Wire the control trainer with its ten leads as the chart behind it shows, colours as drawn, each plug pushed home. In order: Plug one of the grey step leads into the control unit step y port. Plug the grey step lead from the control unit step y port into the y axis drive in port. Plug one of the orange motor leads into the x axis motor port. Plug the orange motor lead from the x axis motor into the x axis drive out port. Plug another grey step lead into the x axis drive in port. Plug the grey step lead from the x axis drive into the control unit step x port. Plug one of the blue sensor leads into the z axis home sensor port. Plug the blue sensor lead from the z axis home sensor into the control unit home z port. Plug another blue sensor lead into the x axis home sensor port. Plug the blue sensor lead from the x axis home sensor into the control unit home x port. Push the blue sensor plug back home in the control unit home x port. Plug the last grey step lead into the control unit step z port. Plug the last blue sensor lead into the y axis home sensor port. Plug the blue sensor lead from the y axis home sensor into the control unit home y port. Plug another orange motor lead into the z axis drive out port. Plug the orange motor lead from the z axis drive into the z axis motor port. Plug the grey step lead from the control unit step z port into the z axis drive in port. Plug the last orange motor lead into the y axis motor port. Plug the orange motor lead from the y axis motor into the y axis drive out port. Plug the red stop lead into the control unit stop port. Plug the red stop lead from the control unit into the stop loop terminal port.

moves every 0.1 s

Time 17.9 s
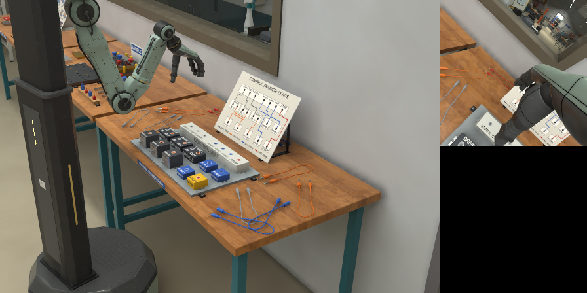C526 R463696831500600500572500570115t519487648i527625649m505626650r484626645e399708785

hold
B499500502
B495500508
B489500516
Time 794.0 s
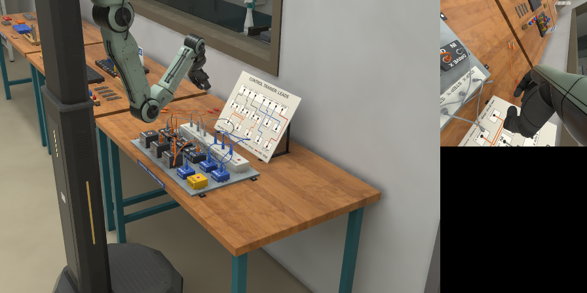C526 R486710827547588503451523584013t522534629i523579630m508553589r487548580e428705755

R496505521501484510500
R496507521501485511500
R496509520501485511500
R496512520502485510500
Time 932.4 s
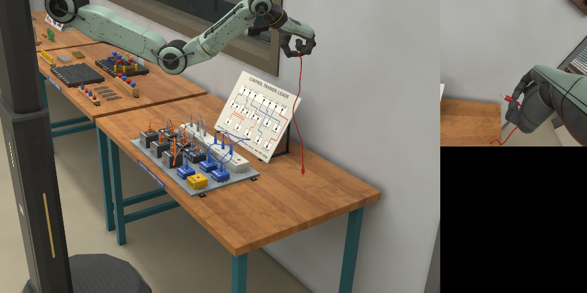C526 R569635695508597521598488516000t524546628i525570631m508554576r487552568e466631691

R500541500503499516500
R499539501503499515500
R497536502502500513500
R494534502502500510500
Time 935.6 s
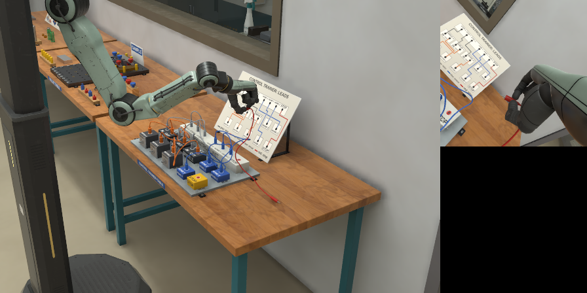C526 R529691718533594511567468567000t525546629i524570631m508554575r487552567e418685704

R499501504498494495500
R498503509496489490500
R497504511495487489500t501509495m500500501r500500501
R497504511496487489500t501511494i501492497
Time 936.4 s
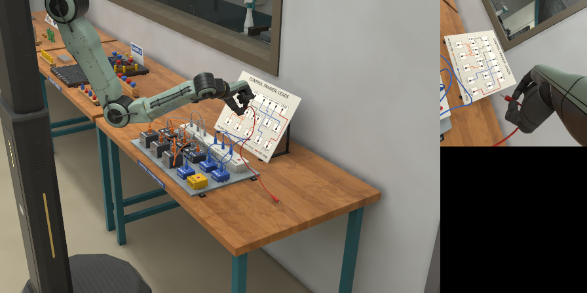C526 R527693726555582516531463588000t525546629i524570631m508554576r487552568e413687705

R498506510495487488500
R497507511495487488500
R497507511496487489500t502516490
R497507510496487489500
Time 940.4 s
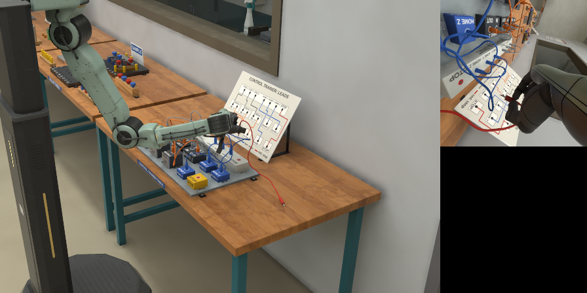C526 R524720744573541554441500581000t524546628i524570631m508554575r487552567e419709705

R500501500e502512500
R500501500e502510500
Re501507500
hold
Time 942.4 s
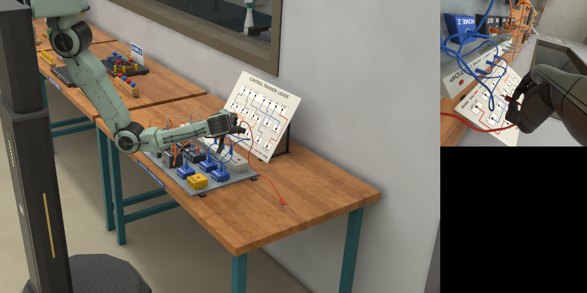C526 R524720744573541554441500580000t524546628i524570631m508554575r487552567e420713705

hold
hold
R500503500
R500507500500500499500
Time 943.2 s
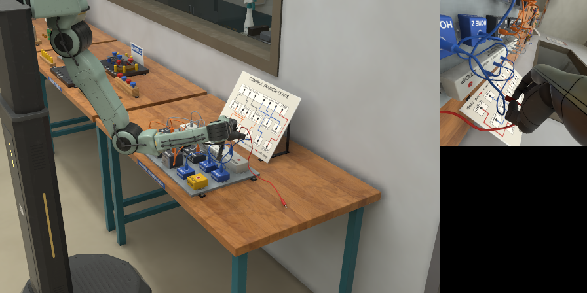C526 R524728744575538555441502580000t524546628i524570631m508554575r487552567e418715706

R500523500500500497500
R500519500500501497500t499507497i502492496m500500501r500500501
R499513500
R499508500500500499500
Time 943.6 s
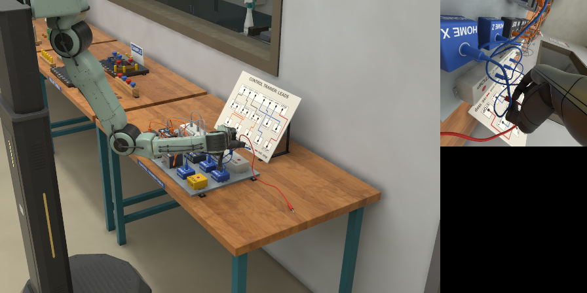C526 R524736744577535554441504581000t524546629i525570631m508554576r487552567e416716706

R500504500i501492496
hold
hold
hold
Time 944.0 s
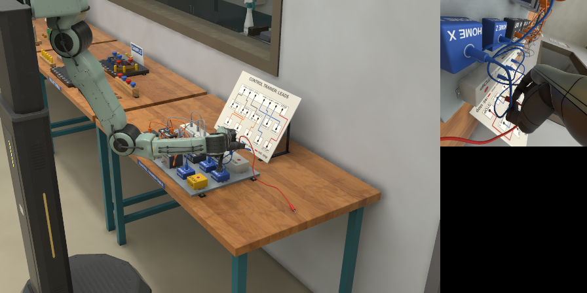C526 R524737744577534554441504581000t523546629i524570631m508554576r487552568e415716706

hold
R500500500
R500503500
R500506500501500501500
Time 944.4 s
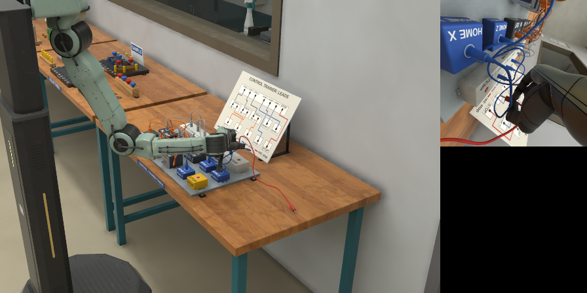C526 R524738744577534554441504581000t523546629i524570631m508554576r487552568e416716706

R501509500
R501512499501500501500
R500514499502500501500
R500513500
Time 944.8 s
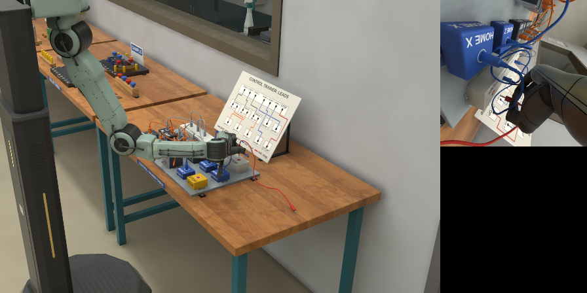C526 R524743744576534555441501581000t523546629i524570631m508554576r487552568e416715706

R500509500500500501500
R500506500500500501500t500507496
R500505500
R500504500
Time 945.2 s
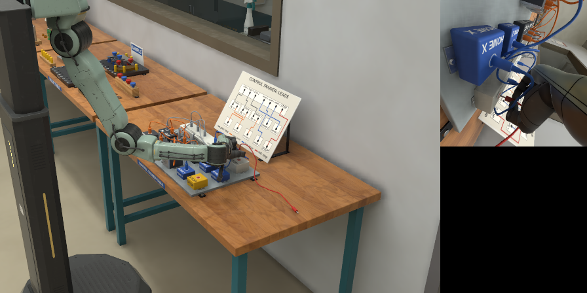C526 R524746744576534556441500581000t523546629i524570631m508554576r487552568e417715705

R500504500
R500505500
R500505500
R499506500t501509495i502490495
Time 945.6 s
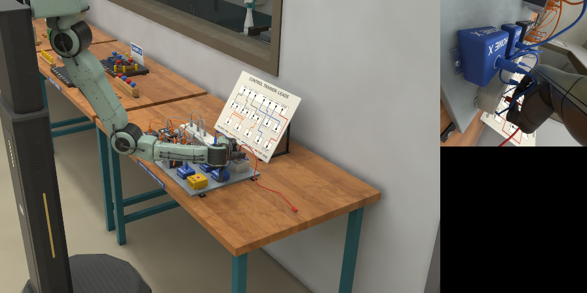C526 R525747744576534556441500580000t523546629i524570631m508554576r487552568e417715705

R500506500t501510495i502489494
R500506500t502512494i503487493
Rt502513493i503486492
Rt502515492i503484491
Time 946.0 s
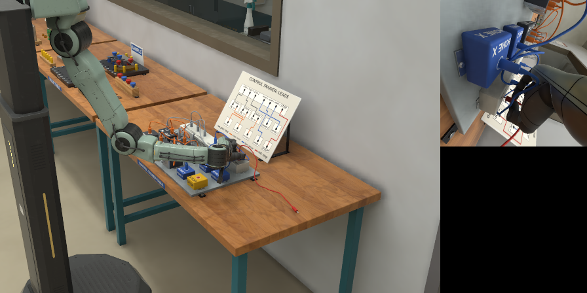C526 R524748744576534556441500580000t522547629i526570631m508554576r487552568e417715705

Rt502515491
hold
hold
hold
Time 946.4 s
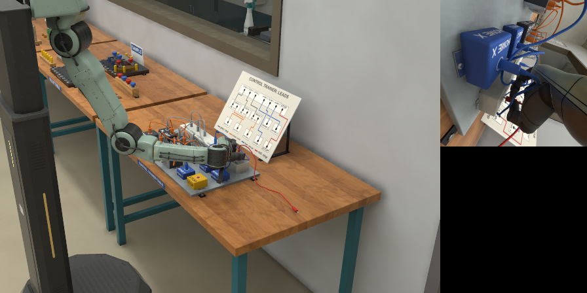C526 R524748745575534556441500580000t522547628i531570632m508554576r487552568e417715705

R500502499
R500501500t502510494i496487491m500499503r500498502
Rt501500498i494496495m500500507r500497508
R500500500t501492501i495503498m500497510r500498507
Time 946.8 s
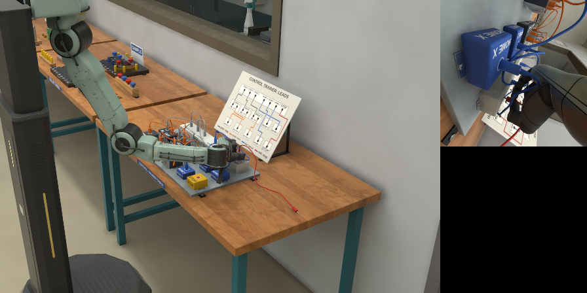C526 R524749744575535556441500581000t521546628i526569631m508553579r487550571e417715706

R500498501t502492501i498505500m500499509r500498508
R500497501t501493501i498506501m500500507r500499506
R501495501t500495500i498505501
R502493501
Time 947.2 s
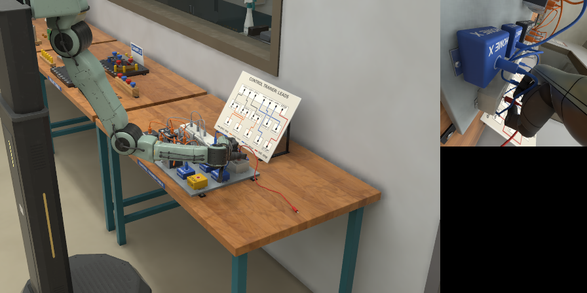C526 R525747745576535555441500581007t522537629i524576631m508552589r487548580e417715706

R502492501t500499500i500499500
R501493501t500502500
hold
hold
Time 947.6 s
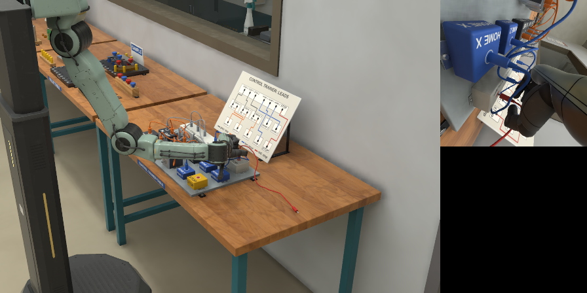C526 R525745745576535555441500581007t522537629i524575631m508552590r487548580e417715706

hold
Rt500501500i500497500
Rt500503500i501495500
Ri501495500
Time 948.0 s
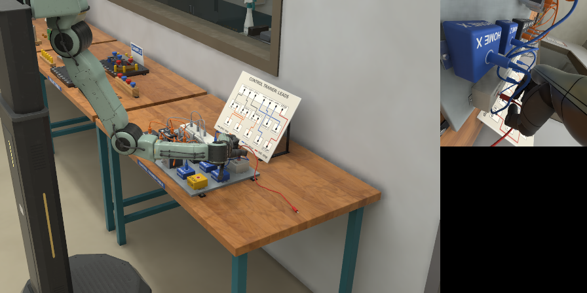C526 R525745745576534555441500581004t522539629i524572631m508552590r487548580e417715706

Rt500503500i501495500
Rt500503500i500495500
Rt500503500i500495500
Rt500504500i500495500
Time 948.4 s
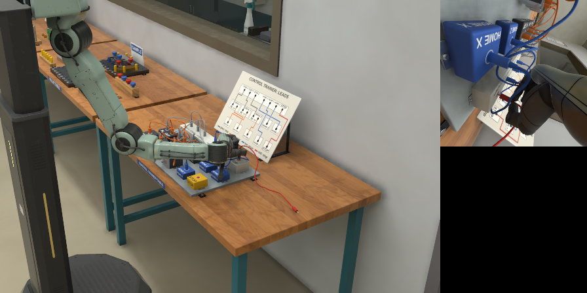C526 R525745745576534555441500581000t522543629i525565631m508552590r487548580e417715706

Rt500501500i500499500
Rt501506496i502493496m500500498r500500498
Rt502513493i503487492m500499496r500500496
Rt502518490i503483489
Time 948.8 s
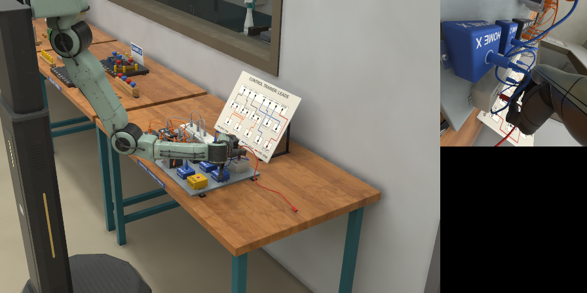C526 R525745745576534555441500581000t523544628i525564630m508552588r487548578e417715706

Rm500500496r500500496
Rm500500496r500500497
R501502499i503484490m500500496r500500497
R501504499m500500496r500501497
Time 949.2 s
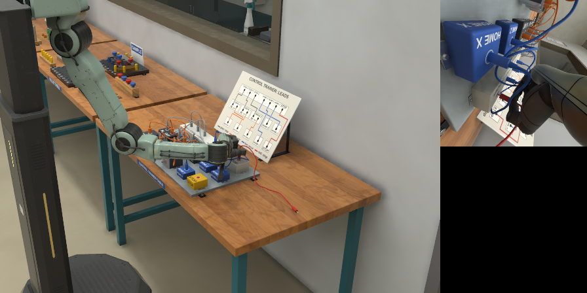C526 R525745745576534556441500581000t522545628i525563630m508552582r487549573e417715706

R501505499m500500496r500501497
R500507499
R500510499m500501497r500501497
R500512499
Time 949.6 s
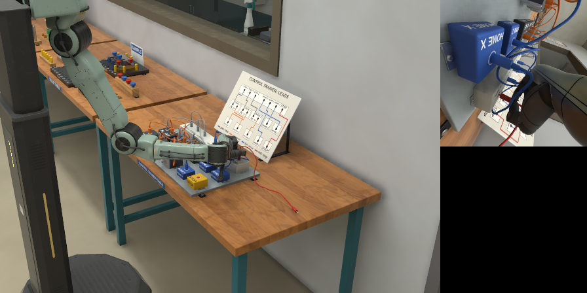C526 R525746745576534556441500581000t522546628i525564630m508553578r487550569e418715706

R500513499
R500514499m500501498r500501498
R500512499
R500514499
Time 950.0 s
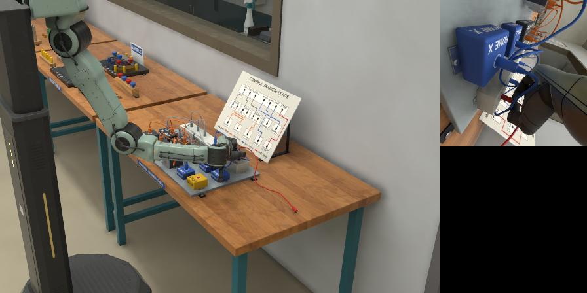C526 R525747745576534556441500581000t520546627i525564631m508554576r487551567e418715706

R500513499
R500513499
hold
R501513499
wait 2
Rt504513493i503485490m500500501r500500501
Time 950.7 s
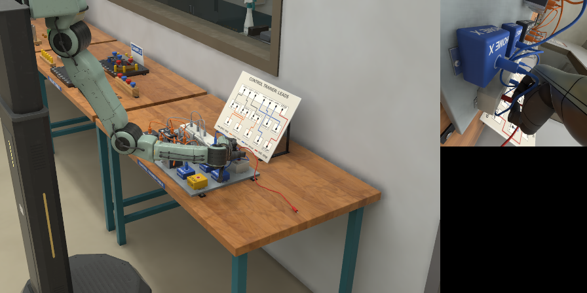C526 R525747745576534556441500581000t520546627i525565631m508554576r487551567e418715706

R501512499t503504497i501496495m500499506r500499505
R500510499t503493501i499508499m500498509r500499508
R500509500t502489502i498511500m500500507r500500508
R500505500t502488503i498511501m500500504r500499507
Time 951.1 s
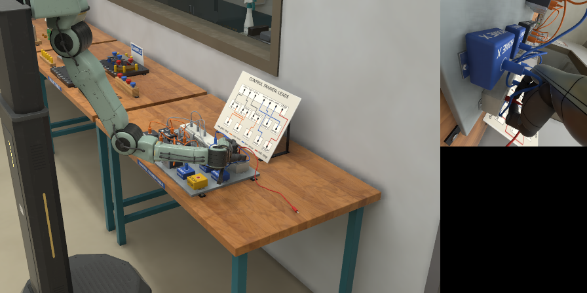C526 R525750744576535555441500581006t522538628i524574630m508553584r487550576e418715706

R500496500t501491502i499508501m500500503r500498505
R497493500t501495501i499505500m499500505
R496494499t501498500
R496495498i500501500
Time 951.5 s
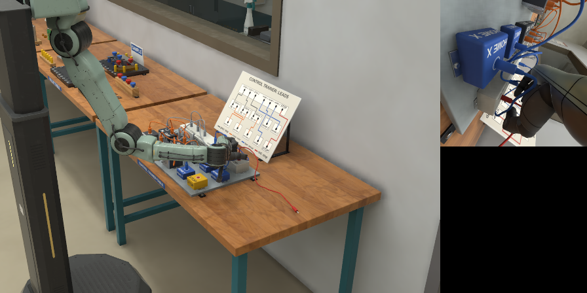C526 R524747744576535555441500581015t523532629i523581630m508552589r487548580e417715706

R494495496t500501499i500499500m500500501
R491492494t499503499i500497500
R489489493
R489484492i500498500
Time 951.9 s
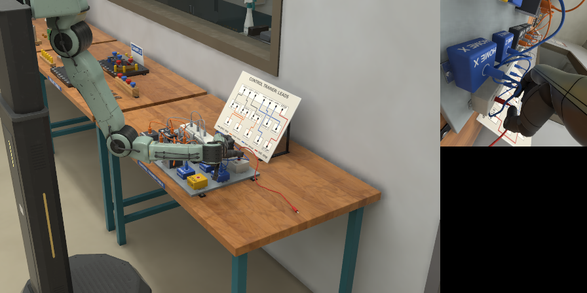C526 R520743741576535555441500581011t522534628i523578631m508552590r487548580e413717705

R489479492t500501500
R490473493i500499500
R491468494
R493466493500501500500
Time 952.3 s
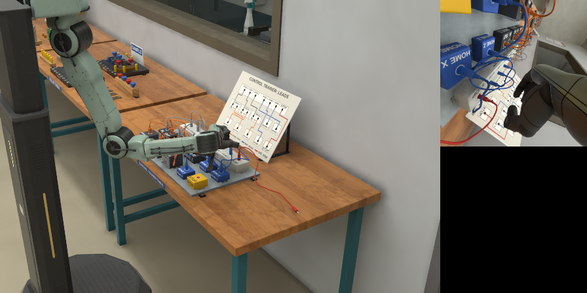C526 R516732738576535555441501581010t522535629i523578631m508552590r487548580e410718705

R496466492499502501500
R498471491499504504500
R499478490498506506500
R500486488497508509500
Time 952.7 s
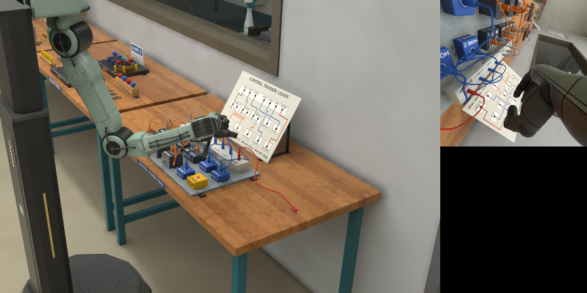C526 R515719733577542548448499585010t522535629i523578631m508552590r487548580e410718704

R501492487497509511500
R501496487497511512500
R501497487498512513500
R500498487498512513500
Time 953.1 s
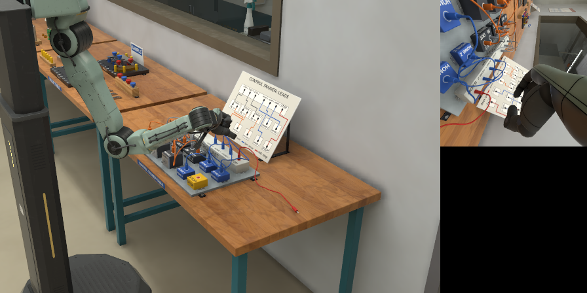C526 R515718727574558533464494593010t522535629i523577631m508552590r487548580e411717703

R500498487498512513500
R501498487499513512500
R501499487500514512500
R501500487500514512500
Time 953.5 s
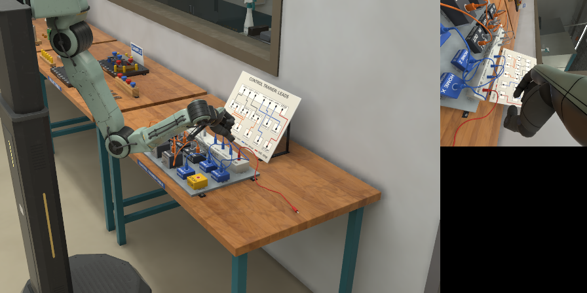C526 R515718720567572518484490598010t522535629i523577631m508552590r487548580e413717702

R501499487500514511500
R501499488500514510500
R500499488501514510500
R500499488501515510500
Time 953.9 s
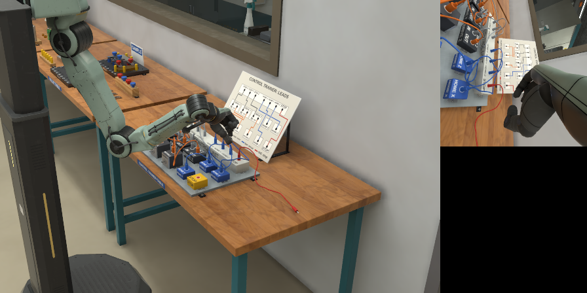C526 R515718714556582505508489599010t522535629i523577631m508552590r487548580e414716702

R501499487501515510500
R501499487502515510500
R500500487503515509500
R500500488502515509500
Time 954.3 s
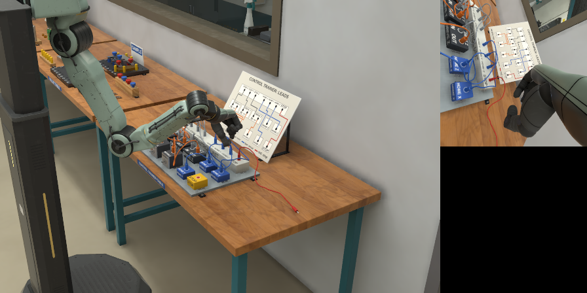C526 R515718708543590496532488594010t522535629i523577631m508552590r487548580e415715701

R500500488502516509500
R500500488503516508500
R501500488503516507500
R501499488503516507500
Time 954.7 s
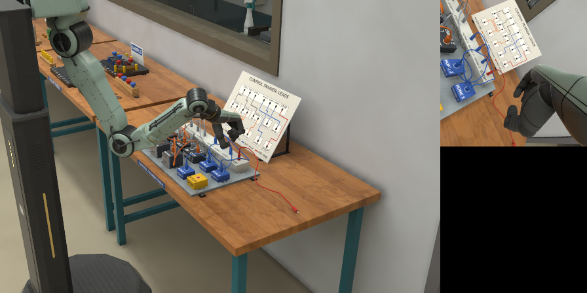C526 R514719702530595491556490583010t522535629i523577631m508552590r487548580e417715701

R500500488503516507500
R500500487503516507500
R500500488503516507500
R500500488503516506500
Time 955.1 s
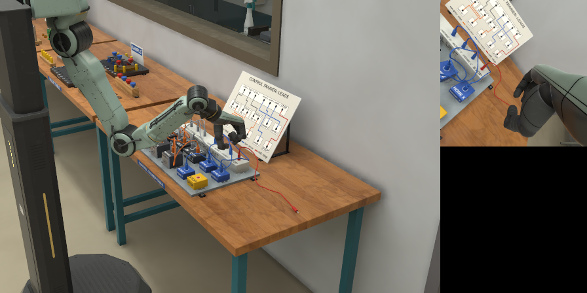C526 R514719697519598490573493568010t522535629i523577631m508552590r487548580e418714700

R500501488504516506500
R500500488504517505500
R500500488503517505500
R500500488503517505500
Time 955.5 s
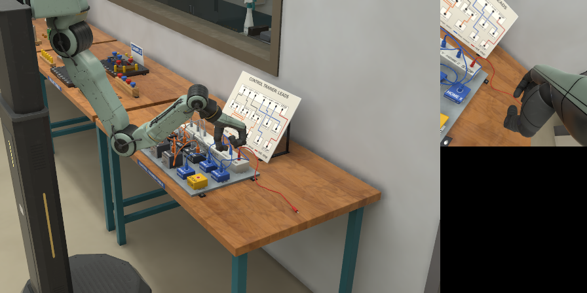C526 R513719691507600493590497544010t522535629i523577631m508552590r487548580e419713699

R500501488503517504500
R500501488503517504500
R500500488504517504500
R500500488504517503500
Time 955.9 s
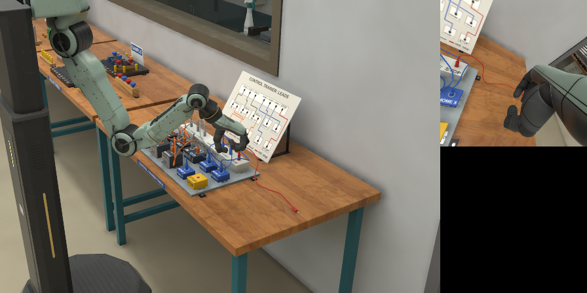C526 R513719686499600499598501519010t522535629i523577631m508552590r487548580e420713699

R499501488503517503500
R499501488503517503500
R500500489504517502500
R499501489503517502500
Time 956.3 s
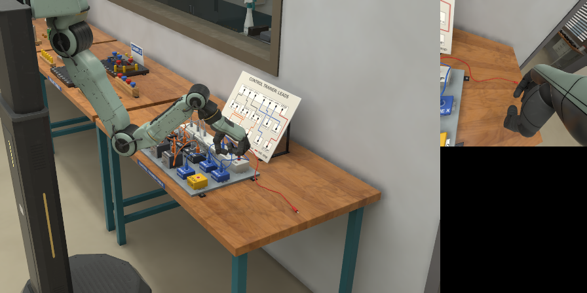C526 R513720681496600506600505492010t522535629i523577631m508552590r487548580e420713698

R499501488503517502500
R499501489503517502500
R500501489503518501500
R500501489503518501500
